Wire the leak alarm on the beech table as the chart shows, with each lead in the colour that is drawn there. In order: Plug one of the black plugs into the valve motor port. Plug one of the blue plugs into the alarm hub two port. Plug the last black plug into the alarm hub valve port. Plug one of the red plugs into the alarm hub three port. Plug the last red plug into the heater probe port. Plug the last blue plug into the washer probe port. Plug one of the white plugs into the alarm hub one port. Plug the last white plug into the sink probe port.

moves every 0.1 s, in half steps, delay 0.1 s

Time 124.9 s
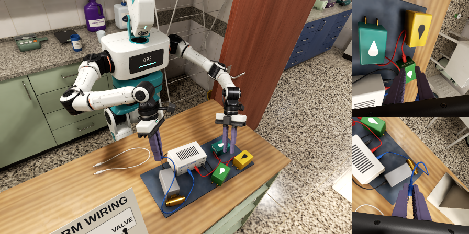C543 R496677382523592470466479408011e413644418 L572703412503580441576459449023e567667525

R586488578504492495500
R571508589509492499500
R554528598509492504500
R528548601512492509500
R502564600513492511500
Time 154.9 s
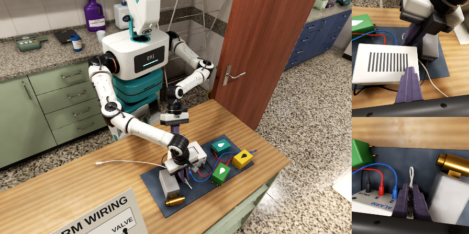C543 R522724388518598509414521454011e445659418 L510707413507581442418472450000e546659514

hold
hold
hold
hold
hold
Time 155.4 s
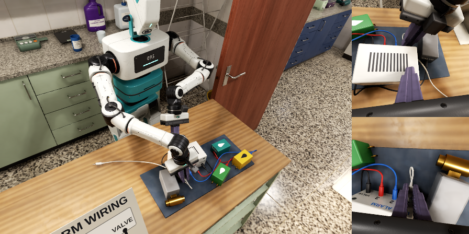C543 R522724388519598509414521454011e445659418 L510707413507581442418472450000e546659514

hold
hold
hold
hold
R500506500
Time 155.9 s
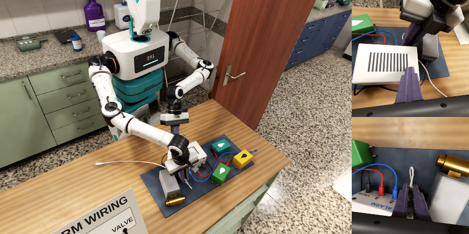C543 R522724388519598509414521454011e445659418 L510707413507581442418472450000e546659514

R498506503
R498506503
R500506504502498501500
R500506504
R500508504503500502500
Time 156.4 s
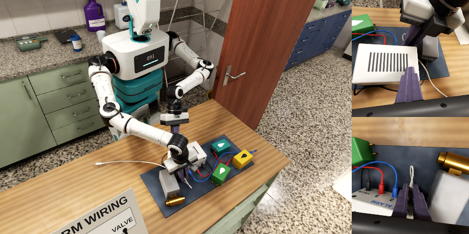C543 R522724389518598509414521454011e443659418 L510707413507581442418472450000e546659514

R501508503
hold
hold
R498506508
R495506513
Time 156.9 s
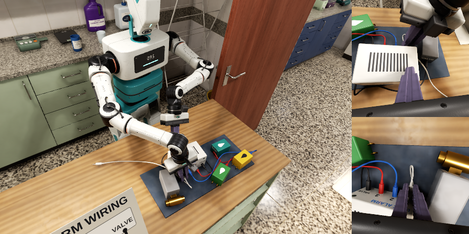C543 R522724389518598509414521454011e443659418 L510707413507581442418472450000e546659514

R494506515
R496508516505498503500
R495510518507496504500
R495510520509496505500
hold
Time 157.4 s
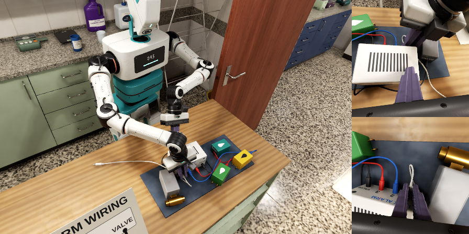C543 R520724392518598510414521454011e441659417 L510707413507581442418472450000e546659514

R498510515
hold
hold
hold
R499506506502500501500
R501504498500500500500
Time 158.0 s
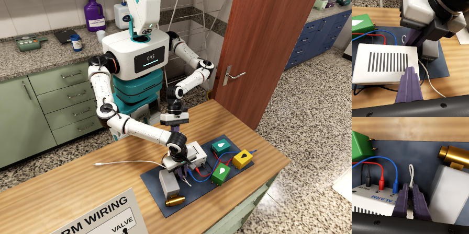C543 R520724392518598510414520454011e441659417 L510707413507581442418472450000e546659514

R503504495501500498500
R502504492498502499500
R502504492498502499500
R504504493500500500500
R500506500502498501500
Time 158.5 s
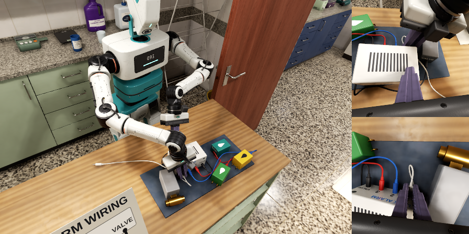C543 R520724392519598509413521455011e440660416 L510707413507581442418472450000e546659514

R499506506503498502500
hold
L508540502
R501506503 L503520502504500500500
R501504498502500501500 L500500500502500501500
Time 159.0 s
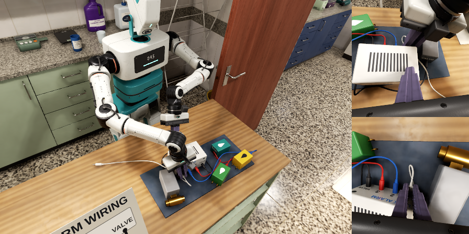C543 R520724392519598509414521454011e440660416 L510707413507581442418472450000e546659514

R502504497 L499496502500500500500
hold
hold
hold
R502504497498500499512 L499470497
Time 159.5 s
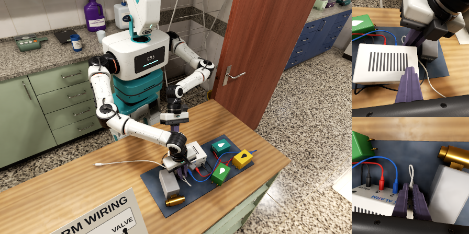C543 R520724392518598510414521454011e440660417 L510706413507581442418472450000e547658514

R500500496 L499442497
R498482495 L500436500
R493456492498502499500 L502448501
R485424487490502497500 L500468500
R477416484481502496500
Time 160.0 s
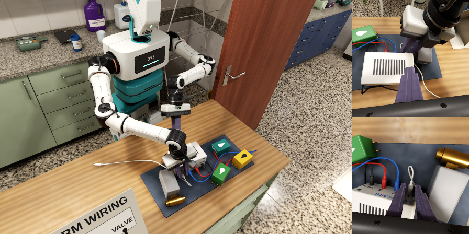C543 R520718390519598508413521455023e439658416 L510693413507581442418472450000e546652514

R467434477467504493500
R458456474456504489500
R460472477457504487500
R470478483465502489500
R484488491480502495500
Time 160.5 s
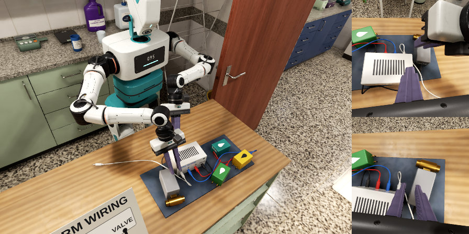C543 R510703384528593475413513452023e419651412 L510693413507581442418472450000e546651513

R495496497492500498500
hold
hold
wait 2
R499500502
R498498503
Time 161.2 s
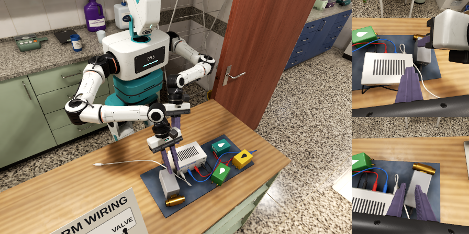C543 R509702383530590469414511451023e415651412 L510693413507581442418472450000e546651513

R498498503
hold
hold
R497500498500504500500 L503502502500500500540
R483494497501514498500 L520504509505500498540
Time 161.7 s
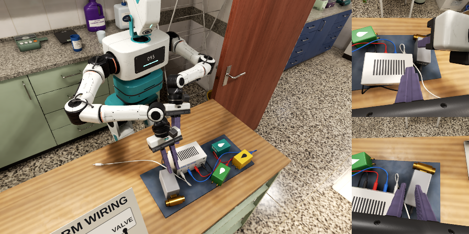C543 R508702384530590469413511451023e414651412 L510693413507581442418472450000e546651513

R466486495502526492500 L541506516510502499540
R446478490503542486500 L566510526514502496540
R429474487504556484500 L584514534517504494540
R421472490505564482500 L597514539517504494540
R416474494507566479500 L604514540516502493540
